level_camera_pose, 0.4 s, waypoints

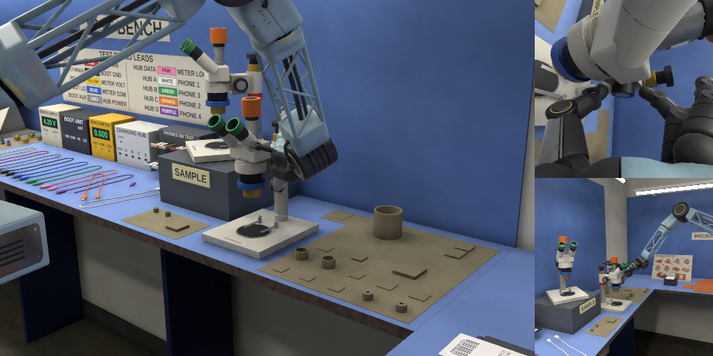R 25 399 1482, -20 29 94, 33 -88 34, 52, tips 0 -39 176, 30 117 163, 0 37 178, -30 120 161. Base. Camera 599, 0 29 96, 100 2 0
R506600620480529594533412534052t500500500i500500500m500500500r500500500 B500500500

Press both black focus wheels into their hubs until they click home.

R510598615480529594533412534053i500507494r500504497
